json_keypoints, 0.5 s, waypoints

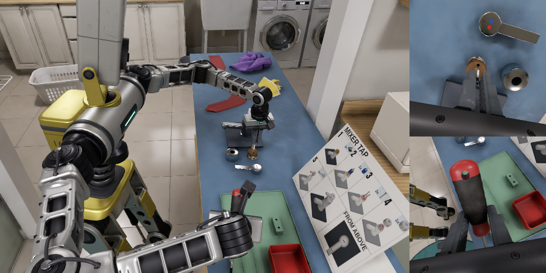R 448 -211 273, 0 71 -71, 100 0 1, 29. L 487 316 106, 0 0 -100, -96 -29 0, 8. Base. Camera 456 -670 882, -14 77 -62, 98 18 0
{"right": {"points": [447.7, -295.6, 357.7, 423.7, -210.8, 272.6, 472.9, -210.8, 273.0]}, "left": {"points": [487.2, 316.2, 225.8, 474.2, 311.9, 105.8, 500.7, 319.9, 105.8]}, "base": [0.0, 0.0, 0.000]}

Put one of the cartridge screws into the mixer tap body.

{"right": {"points": [447.6, -295.7, 358.2, 428.5, -210.9, 273.1, 467.8, -210.9, 273.4]}, "left": {"points": [461.5, 420.4, 327.6, 451.8, 418.0, 207.6, 471.3, 422.6, 207.6]}}
